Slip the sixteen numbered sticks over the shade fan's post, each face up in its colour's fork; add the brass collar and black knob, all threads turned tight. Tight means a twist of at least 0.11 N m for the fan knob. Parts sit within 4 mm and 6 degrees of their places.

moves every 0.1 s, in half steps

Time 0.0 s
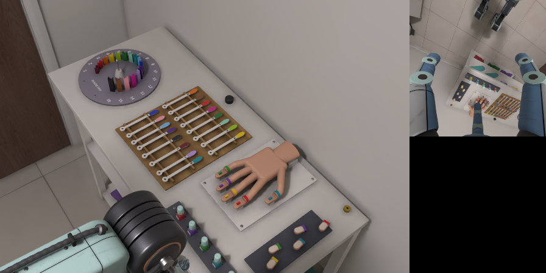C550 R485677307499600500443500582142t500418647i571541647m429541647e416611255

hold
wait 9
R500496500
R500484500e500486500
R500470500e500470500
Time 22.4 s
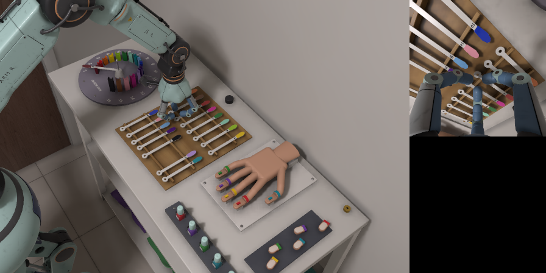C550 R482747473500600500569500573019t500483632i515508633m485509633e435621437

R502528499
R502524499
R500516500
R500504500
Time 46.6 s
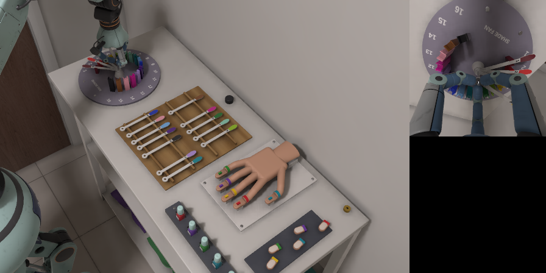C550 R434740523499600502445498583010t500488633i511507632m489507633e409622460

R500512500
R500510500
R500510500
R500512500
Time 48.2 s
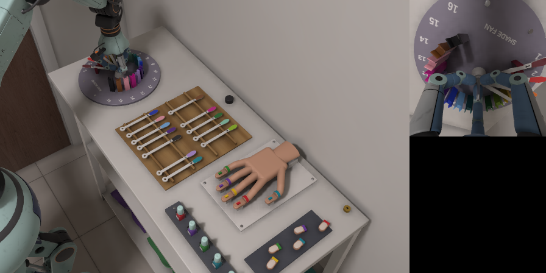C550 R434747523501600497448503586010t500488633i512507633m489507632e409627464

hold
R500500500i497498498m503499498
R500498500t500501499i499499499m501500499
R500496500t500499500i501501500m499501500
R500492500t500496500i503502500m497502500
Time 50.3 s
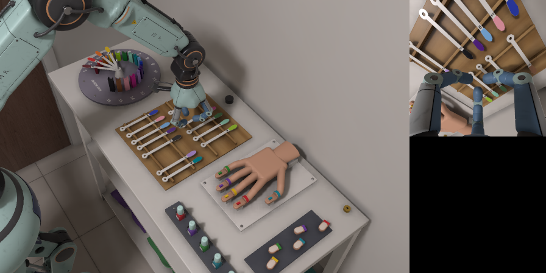C550 R494737456499600501564500577020t500482633i516509633m485509632e438616426

R556542438499514498500
R527550472
R508536493
hold
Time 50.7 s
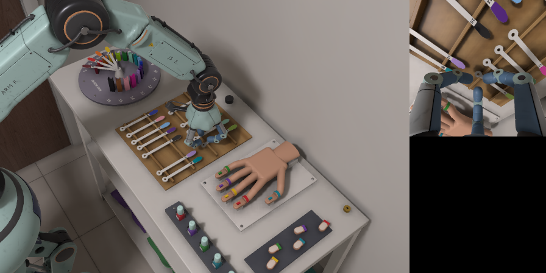C550 R502746448500600500569500572020t500482633i516509633m484509632e444623424

hold
hold
hold
R501512502
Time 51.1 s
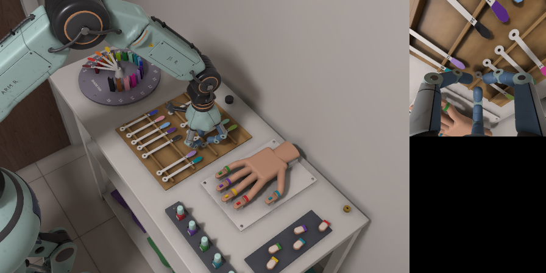C550 R502746448500600500569500573020t500482633i516509633m484509632e444622424

R501522504500498500500
R501526504
R501524502
R500516500
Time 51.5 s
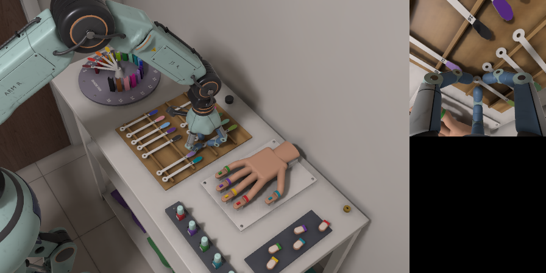C550 R502751448500600500568500573020t500482633i516509633m484509632e446626425

hold
hold
Rt500506500i496498500m504497500
hold
Ri496498500
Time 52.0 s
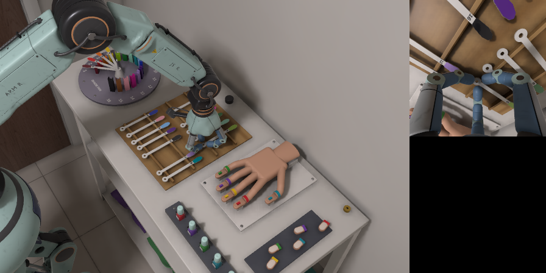C550 R502752448500600500568500573014t500486633i514508633m487508633e446626425

Rt500505500i495498500m504498500
Rt500504500i496498500m504498500
Rt500500499i499500500m501500500
Rt500502497i497498497m503498497
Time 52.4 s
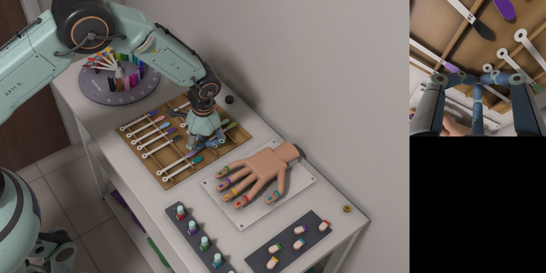C550 R502752448500600500568499573009t500489634i512507634m489507634e446626425

Ri496498496m504498496
R501496502
R501472502
R496444506500498500500
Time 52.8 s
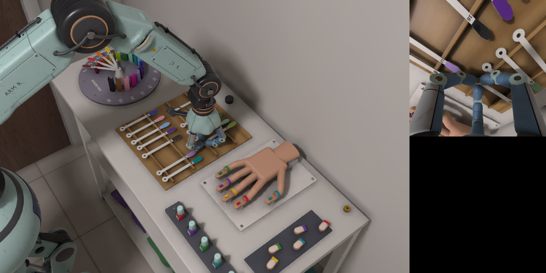C550 R502751448500600500568500573010t500488632i512507633m489507633e445625425

R478420522500490500500
R456414546498482501500
R433438572498472501500
R418474590501464502500
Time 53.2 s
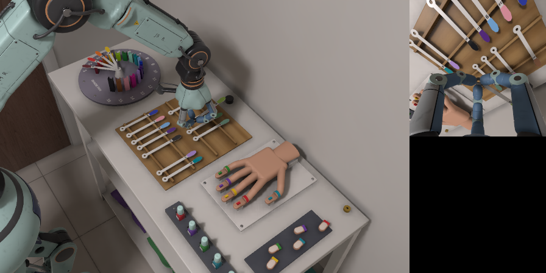C550 R494734458501600500558500581010t500488632i512507633m489507633e435614427

R413494600501460502500
R409500603501456502500
R409500601500452500500
R408500599500452500500
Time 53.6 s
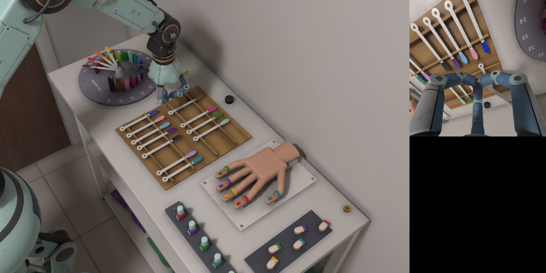C550 R474733479501600500529500596010t500488632i512507633m489507633e426611436

R408500599501452502500
R410502599501454502500
R408500599501456502500
R410500599501460502500
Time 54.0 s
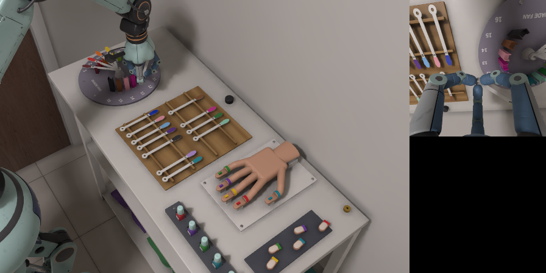C550 R454733501500600499494501600010t500488632i512507633m489507633e417613447

R410500599502464499500
R416500592502472499500
R433500572501484502500
R452500551
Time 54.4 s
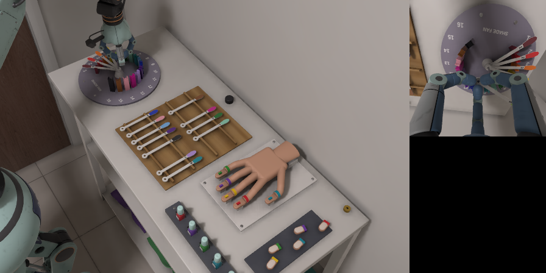C550 R437733520500600499473501596010t500488632i512507633m489507633e409617457

R475500527
R492500509
hold
hold
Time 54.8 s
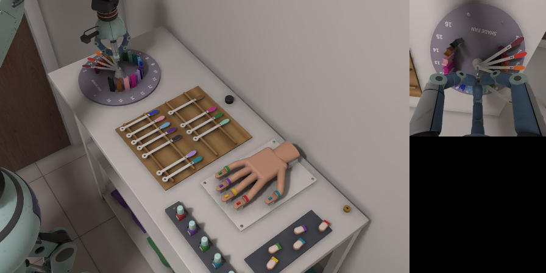C550 R433733523500600500473500596010t500488632i512507633m489507633e408618458

hold
hold
R500504500500498500500
R503508501497496499500
R503512501
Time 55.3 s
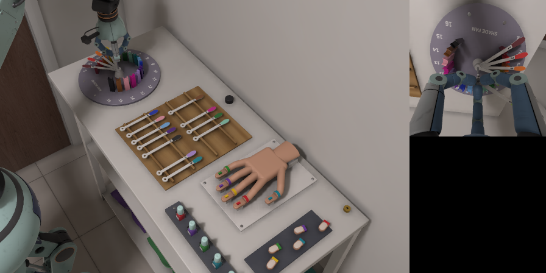C550 R434734523500600499472501596010t500488632i512507633m489507633e408619459

R500512500
R500512500
R500512500
R500512500
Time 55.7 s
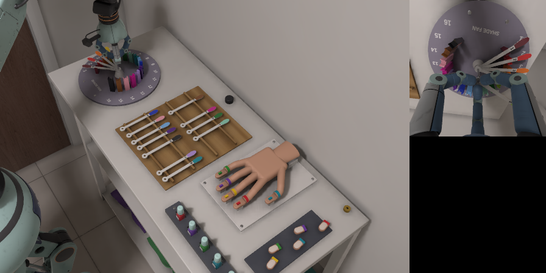C550 R434736523500600499472501596010t500488632i512507633m489507633e408621460

R500512500
R500512500
R500512500
R500510500
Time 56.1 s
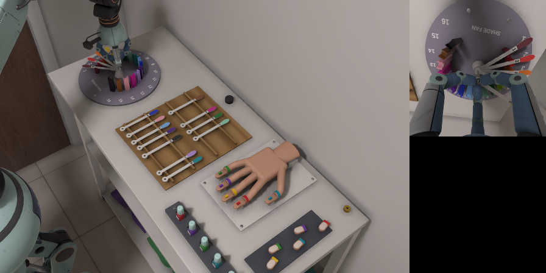C550 R434739523500600499472501596010t500488632i512507633m489507633e408622461

R500510500
R500514500
R500498500
R500488500
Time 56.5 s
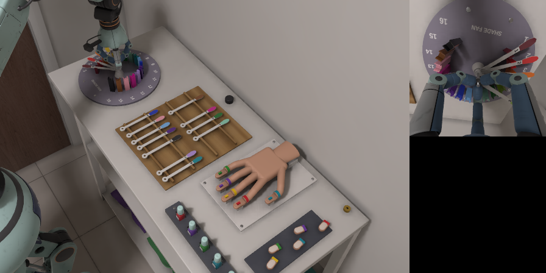C550 R434740523500600499472501596010t500488632i512507632m489507632e409623461

R500492500
hold
hold
Rt500502499i496499498m504497497
R500502500
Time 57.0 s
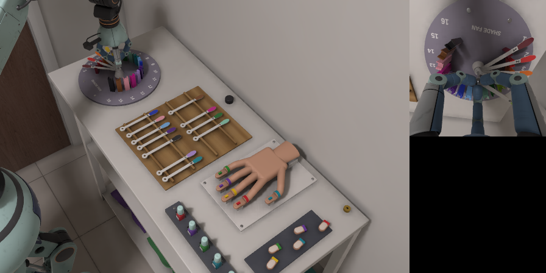C550 R434739523500600499472501596010t500488632i512507632m489507632e408622461

R500510500502500499500
R500516500t500501500i497499499m503498498
R499518498502502499500
R500518500503502501500
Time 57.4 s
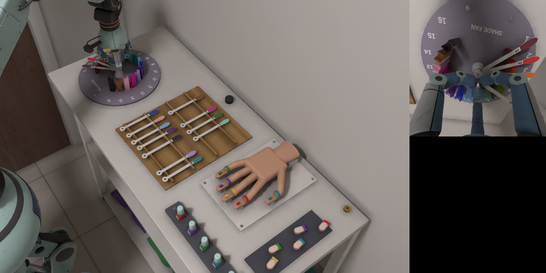C550 R434742523500600500472500596010t500488633i511507633m489506632e409623461

R500518500t500502499
R500518500
R500518500
R500514500
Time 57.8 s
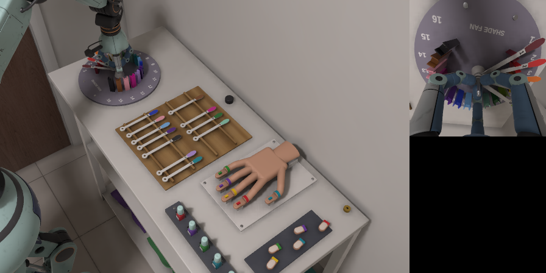C550 R434746523500600500473500596010t500488633i511507633m489506632e410625462

R500508500
hold
hold
Ri498498499
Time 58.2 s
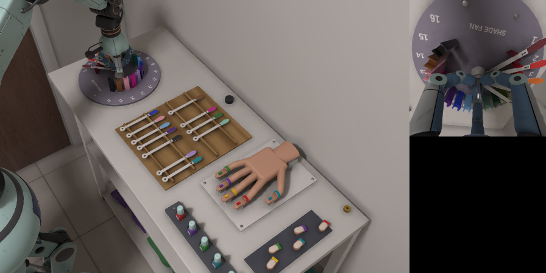C550 R434747523500600501473499596010t500488633i511507633m489506632e410626463

Rt500501499i499499499m502499499
R500500500t500501500i499500500m501500500
R500498500t500498500i502501500m498501500
R500496500t500496500i504502500m496502500
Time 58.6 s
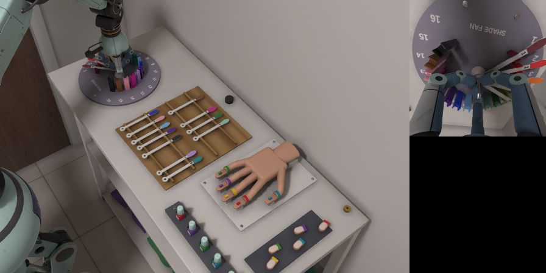C550 R434747523500600501473499596011t500487633i512507633m488507632e410626463

R500486500t500493500m495502500
R500464500t500495500i503502500m497502500
R511444490500502500500i502501500
R534434462500510500500
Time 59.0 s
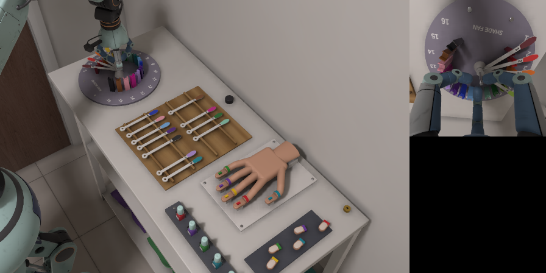C550 R436738522500600501474499597020t500481633i516509633m484509632e409621460

R559444435500522500500
R581472413500536500500
R592500401498548501500
R595512398498556501500
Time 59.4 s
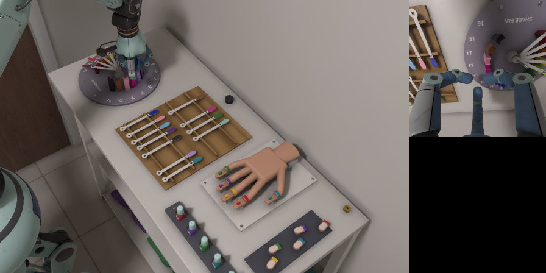C550 R453733503500600501503499600021t500481633i516510633m484509632e415613449

R596510395498562501500
R593510396500562500500
R593510396497562499500
R593510398497558499500
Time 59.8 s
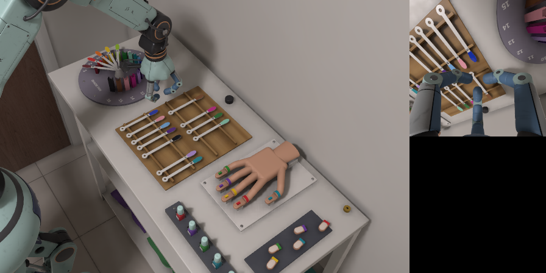C550 R473735480500600500548500588021t500481633i516510633m484509632e425612439

R593514398499550498500
R590520401500538500500
R576532416498526501500
R545546452497512499500
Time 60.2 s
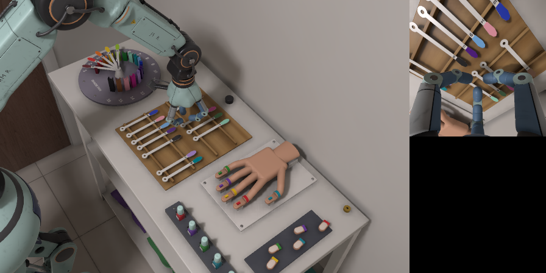C550 R490741461499600500568500573021t500481633i516510633m484509632e436616430

R519548481
R504528494499500498500
hold
hold
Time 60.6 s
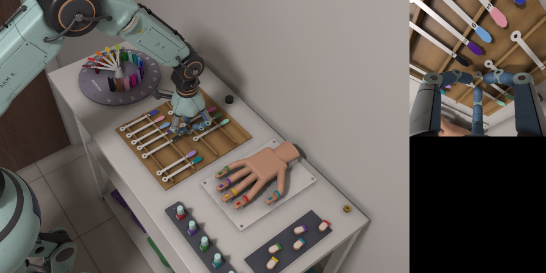C550 R492746460500600500569500573021t500481633i516510633m484509632e439620430

hold
R501512504500498500500
R501524504
R501528502
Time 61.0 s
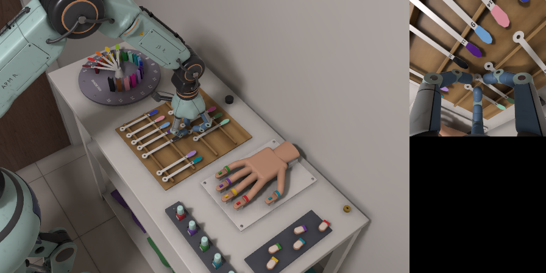C550 R492749460500600500568500573021t500481633i516510633m484509632e440622431

R501524502
R501514502
hold
hold
Rt500506500i496497500m504498501
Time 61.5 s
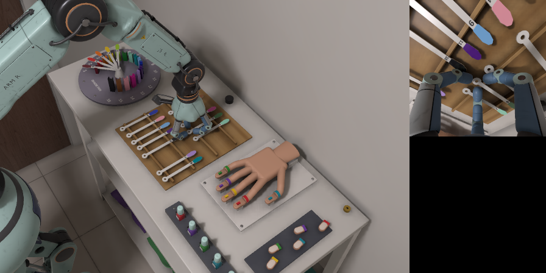C550 R492752460500600500568500573021t500481633i516510633m484509632e441624432

hold
Rt500506500i496497500m504498500
Rt500505500i495497500m505497500
Rt500505500i495498500m505497500
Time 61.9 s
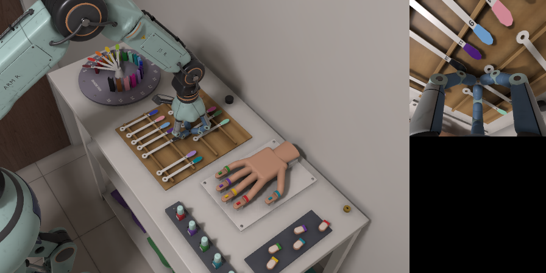C550 R492752460500600500568500573009t500488634i512506633m489506633e441624432

Rt500500499i499500499m501499499
Rt500502497i496498497m504498497
Rt500503496i495498495m505498495
R500496500i496498497m504498497
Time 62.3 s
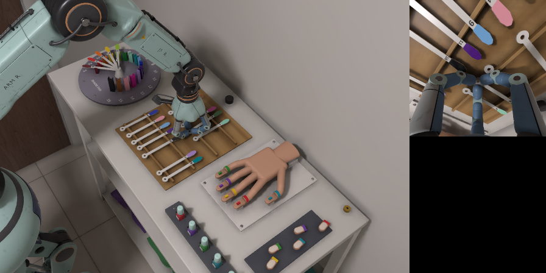C550 R492752460500600500568500573009t500488633i512506633m489506633e441624432

R500472500
R496444506500498500500t500503498
R478422522500492500500
R457414543500484500500
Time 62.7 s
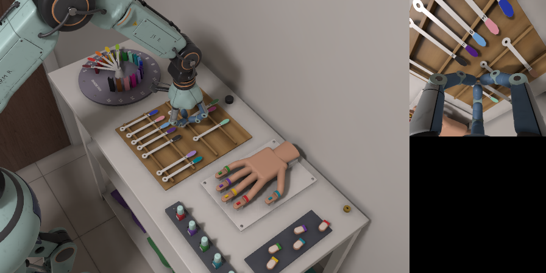C550 R489739464501600500565500576009t500488633i512506633m489506633e437617430

R435438572500474500500
R418474590498468501500
R409494597499466503500
R408498599501464502500
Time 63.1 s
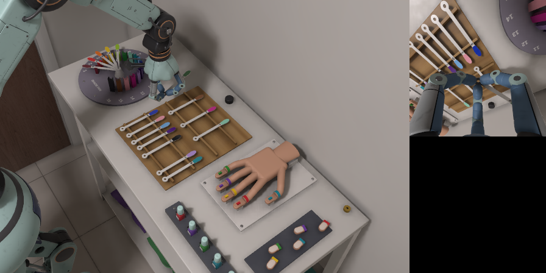C550 R471733483500600499545500589009t500488633i512506633m489506633e426611437

R410500599501462502500
R408500599500462500500
R408500599502462499500
R410500599503466501500
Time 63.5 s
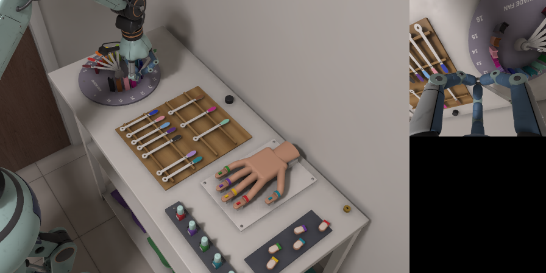C550 R452733504501600500518500598009t500488633i512506633m489506633e417613447

R413500595501472502500
R415500589501478502500
R431500573501486502500
R452500551502494499500
